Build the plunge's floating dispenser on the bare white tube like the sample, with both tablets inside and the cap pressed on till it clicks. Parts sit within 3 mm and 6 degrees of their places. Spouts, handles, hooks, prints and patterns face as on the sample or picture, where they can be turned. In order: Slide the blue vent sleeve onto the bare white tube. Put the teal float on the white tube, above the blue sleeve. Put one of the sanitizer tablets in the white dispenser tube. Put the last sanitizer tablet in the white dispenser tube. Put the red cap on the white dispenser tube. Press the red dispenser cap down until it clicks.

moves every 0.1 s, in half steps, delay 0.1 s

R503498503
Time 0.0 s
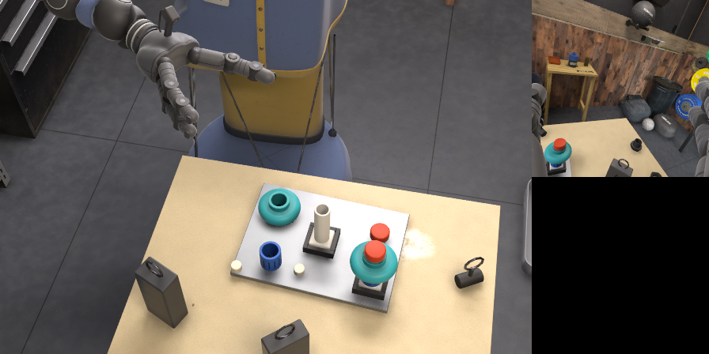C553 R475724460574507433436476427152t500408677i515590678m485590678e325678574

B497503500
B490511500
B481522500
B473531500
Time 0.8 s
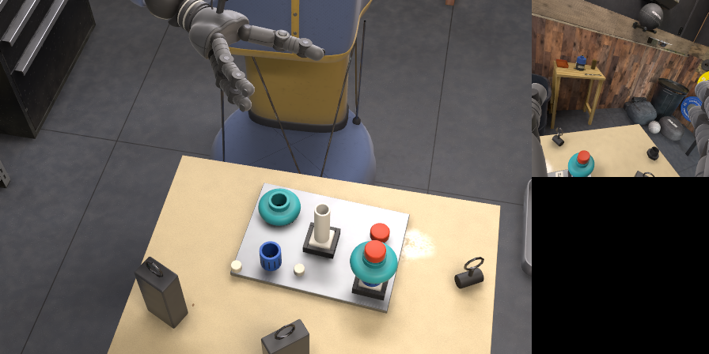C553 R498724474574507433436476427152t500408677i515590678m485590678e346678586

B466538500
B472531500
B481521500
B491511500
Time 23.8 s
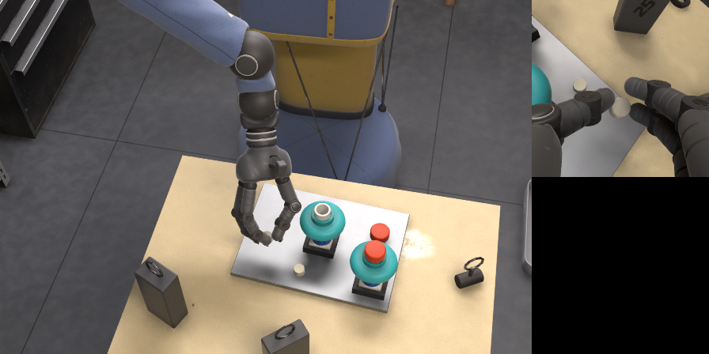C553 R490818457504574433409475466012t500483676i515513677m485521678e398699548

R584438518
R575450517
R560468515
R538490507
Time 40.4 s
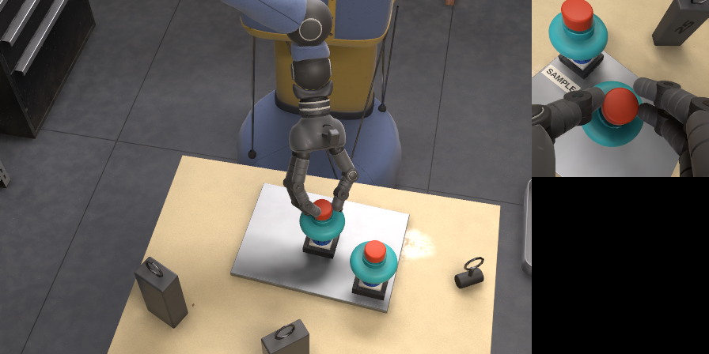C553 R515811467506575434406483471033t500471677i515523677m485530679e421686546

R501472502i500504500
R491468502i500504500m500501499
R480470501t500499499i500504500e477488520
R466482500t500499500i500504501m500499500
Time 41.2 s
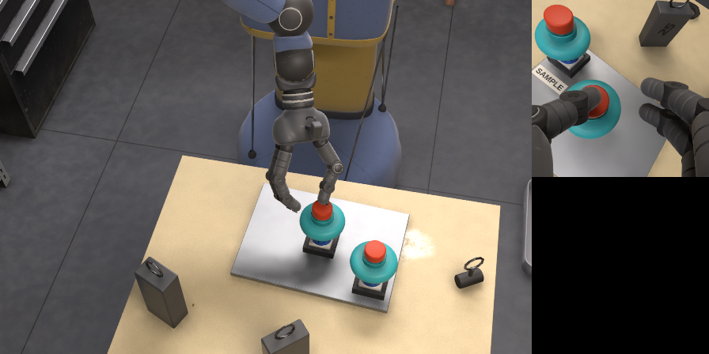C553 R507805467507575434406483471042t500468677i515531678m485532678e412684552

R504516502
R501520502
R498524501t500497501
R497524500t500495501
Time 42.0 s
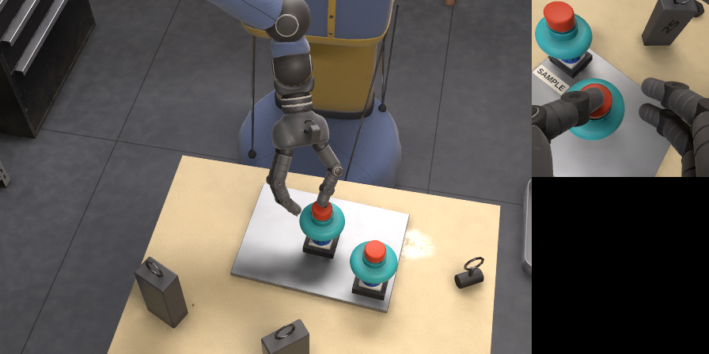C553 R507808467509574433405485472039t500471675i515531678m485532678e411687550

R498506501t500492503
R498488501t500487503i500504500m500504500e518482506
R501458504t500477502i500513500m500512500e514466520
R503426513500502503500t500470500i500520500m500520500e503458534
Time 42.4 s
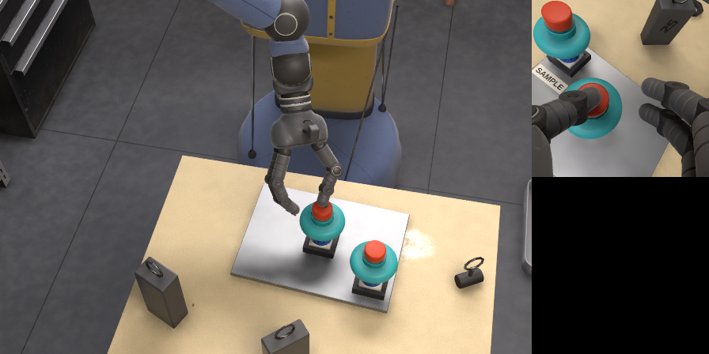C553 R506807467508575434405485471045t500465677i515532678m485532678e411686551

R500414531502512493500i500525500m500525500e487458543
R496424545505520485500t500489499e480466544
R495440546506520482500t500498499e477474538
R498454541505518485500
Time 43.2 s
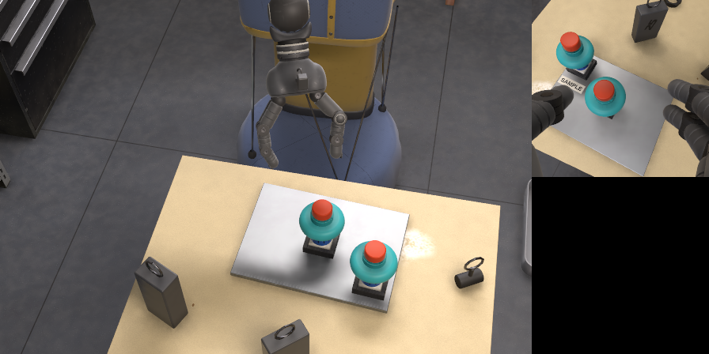C553 R505784479507577436401499488100t500438677i515560678m485560678e406673566

hold
hold
hold
hold
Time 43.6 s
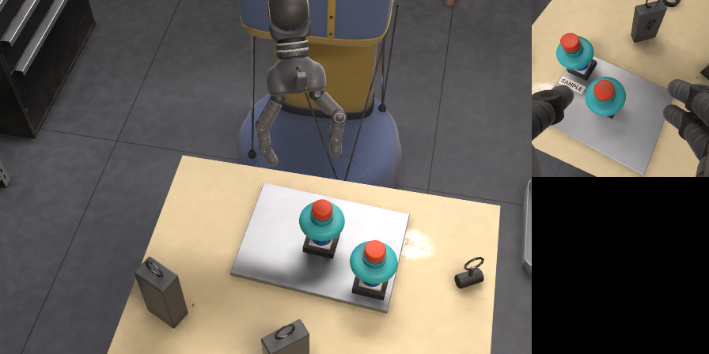C553 R505784479507576436401500489100t500438677i515560678m485560678e406673566

hold
hold
hold
hold
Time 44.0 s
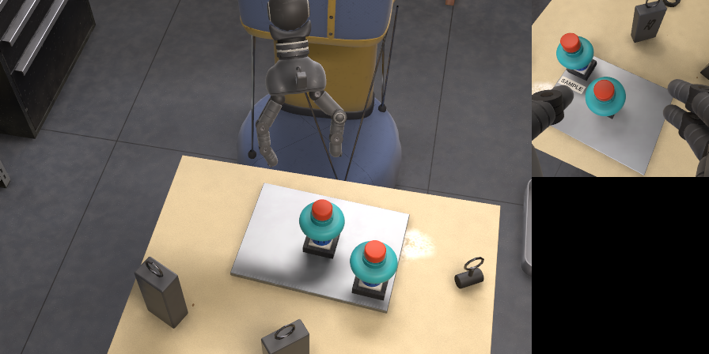C553 R505784479507576436401500489100t500438677i515560678m485560678e406673566

done
